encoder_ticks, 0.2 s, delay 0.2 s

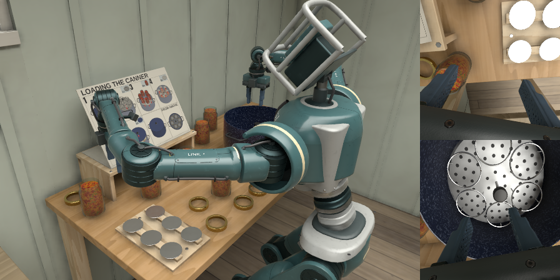R joints 126 61 -116 101 -72 94 -60, 438 -331 251, -1 0 -100, -99 -11 1, 50. L joints 97 55 -85 80 93 -101 -82, 516 362 221, 0 -1 -100, -95 30 0, 84. Torso joints 309. Base. Camera -295 880 765, 56 -69 -45, -77 -64 1
3486,2745,729,3195,1228,3116,1366,50,3149,2673,1085,2956,3101,895,1112,84,309,0,0,2048

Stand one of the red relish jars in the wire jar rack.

3486,2745,729,3195,1228,3116,1366,50,3115,2505,1075,2575,3048,946,575,84,309,0,0,2048
